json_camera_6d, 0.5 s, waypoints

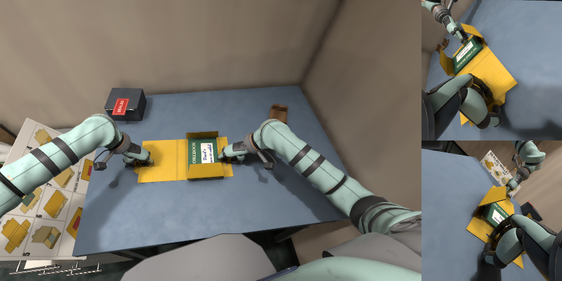R 63 77 693, -10 56 82, -99 -14 -2, 5, tips 15 26 90, 15 52 92, 5 36 62. L -241 87 666, -29 59 75, -93 1 -37, 11, tips 14 -22 91, 15 -54 91, 5 -36 62. Base. Head -17 50. Camera 1390, 3 -57 -82
{"right": {"position": [0.063, 0.077, 0.693], "rotation": [-0.100, 0.815, -0.570, -0.990, -0.138, -0.024], "gripper": 0.005, "thumb": [0.015, 0.026, 0.090], "index": [0.015, 0.052, 0.092], "middle": [0.005, 0.036, 0.062]}, "left": {"position": [-0.241, 0.087, 0.666], "rotation": [0.230, 0.805, -0.547, -0.929, 0.014, -0.370], "gripper": 0.011, "thumb": [0.014, -0.022, 0.091], "index": [0.015, -0.054, 0.091], "middle": [0.005, -0.036, 0.062]}, "base": [0.000, 0.000, 0.000], "head": [-0.296, 0.875]}

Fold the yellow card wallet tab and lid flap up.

{"right": {"position": [0.063, 0.079, 0.695], "rotation": [-0.100, 0.815, -0.571, -0.990, -0.136, -0.020], "gripper": 0.008, "thumb": [0.015, 0.026, 0.090], "index": [0.013, 0.057, 0.095], "middle": [0.005, 0.037, 0.063]}, "left": {"position": [-0.227, 0.085, 0.666], "rotation": [0.230, 0.803, -0.550, -0.909, -0.025, -0.416], "gripper": 0.005, "thumb": [0.015, -0.028, 0.088], "index": [0.015, -0.055, 0.092], "middle": [0.005, -0.037, 0.062]}, "base": [0.000, 0.000, 0.001], "head": [-0.294, 0.874]}
